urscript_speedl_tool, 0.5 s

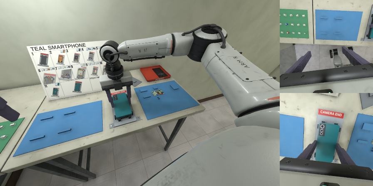R -99 368 332, 0 100 0, 95 0 32, 77. L -385 200 104, 0 100 0, 88 0 48, 128. Head -28 42. Camera 408, 0 67 74, 100 0 0

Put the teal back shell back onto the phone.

speedl(in_tool([-0.003, 0.002, -0.006, 0.00, 0.00, 0.02]), a=5) # right
rq_move(121) # right
speedl(in_tool([0.000, 0.000, 0.000, 0.00, 0.00, 0.00]), a=5) # left
rq_move(0) # left
set_head([0.00, 0.00])
